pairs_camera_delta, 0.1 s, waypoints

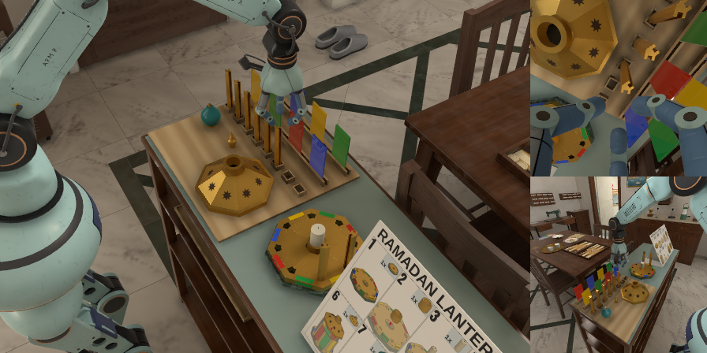R 36 -135 1294, 1 68 73, 85 -39 36, 31, tips 0 -23 146, 20 12 147, -20 12 147. Base. Camera 1052, -1 -67 -74

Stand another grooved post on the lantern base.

position x=-4 y=-3 z=+11 rotation rx=+0.0 ry=+0.9 rz=+1.0 grip=+1 thumb thumb_x=+0 thumb_y=+0 thumb_z=+0 index index_x=+0 index_y=+0 index_z=+0 middle middle_x=+0 middle_y=+0 middle_z=+0 | base forward=+0 left=+0 turn_left=+0.0
